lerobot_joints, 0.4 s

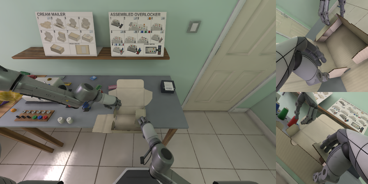R joints -10 24 -58 121 -55 -44 63, 410 -23 834, 56 20 -81, 76 27 59, 69, tips 12 9 134, 25 96 135, 6 93 135, -11 89 131. L joints 86 66 -127 115 -6 1 58, 527 171 878, 23 0 -97, -4 100 -1, 27, tips 15 -29 134, 25 -73 135, 6 -72 135, -11 -73 131. Torso joints 747. Base. Head 0 46. Camera 134 0 1447, 69 0 -72, 0 -100 0
{"right_j1.pos": -10.1, "right_j2.pos": 23.6, "right_j3.pos": -58.0, "right_j4.pos": 121.2, "right_j5.pos": -54.9, "right_j6.pos": -44.5, "right_j7.pos": 63.0, "right_grip.pos": 67, "right_thumb_x.pos": 11.8, "right_thumb_y.pos": 9.0, "right_thumb_z.pos": 133.5, "right_index_x.pos": 24.6, "right_index_y.pos": 95.9, "right_index_z.pos": 135.4, "right_middle_x.pos": 6.1, "right_middle_y.pos": 93.1, "right_middle_z.pos": 135.1, "right_ring_x.pos": -11.1, "right_ring_y.pos": 89.3, "right_ring_z.pos": 131.4, "left_j1.pos": 85.9, "left_j2.pos": 66.0, "left_j3.pos": -126.8, "left_j4.pos": 115.4, "left_j5.pos": -5.7, "left_j6.pos": 0.8, "left_j7.pos": 57.8, "left_grip.pos": 26, "left_thumb_x.pos": 15.0, "left_thumb_y.pos": -29.1, "left_thumb_z.pos": 134.4, "left_index_x.pos": 24.6, "left_index_y.pos": -72.7, "left_index_z.pos": 135.2, "left_middle_x.pos": 6.2, "left_middle_y.pos": -72.2, "left_middle_z.pos": 135.1, "left_ring_x.pos": -11.5, "left_ring_y.pos": -72.8, "left_ring_z.pos": 131.2, "t1.pos": 747.3, "forward.pos": 0.0, "left.pos": 0.0, "turn_left.pos": 0.0, "pan.pos": 0.1, "tilt.pos": 45.9}

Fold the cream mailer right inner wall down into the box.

{"right_j1.pos": -10.0, "right_j2.pos": 23.7, "right_j3.pos": -58.1, "right_j4.pos": 121.1, "right_j5.pos": -54.8, "right_j6.pos": -44.5, "right_j7.pos": 62.8, "right_grip.pos": 63, "right_thumb_x.pos": 12.1, "right_thumb_y.pos": 9.9, "right_thumb_z.pos": 133.8, "right_index_x.pos": 24.7, "right_index_y.pos": 90.9, "right_index_z.pos": 135.4, "right_middle_x.pos": 6.1, "right_middle_y.pos": 93.0, "right_middle_z.pos": 135.2, "right_ring_x.pos": -11.1, "right_ring_y.pos": 88.7, "right_ring_z.pos": 131.4, "left_j1.pos": 82.2, "left_j2.pos": 65.5, "left_j3.pos": -124.4, "left_j4.pos": 114.0, "left_j5.pos": -6.3, "left_j6.pos": 0.0, "left_j7.pos": 56.7, "left_grip.pos": 26, "left_thumb_x.pos": 14.8, "left_thumb_y.pos": -29.0, "left_thumb_z.pos": 134.4, "left_index_x.pos": 25.1, "left_index_y.pos": -72.9, "left_index_z.pos": 135.2, "left_middle_x.pos": 6.2, "left_middle_y.pos": -72.0, "left_middle_z.pos": 135.3, "left_ring_x.pos": -11.5, "left_ring_y.pos": -72.8, "left_ring_z.pos": 131.2, "t1.pos": 747.1, "forward.pos": -0.1, "left.pos": -0.1, "turn_left.pos": 0.0, "pan.pos": 0.1, "tilt.pos": 45.9}
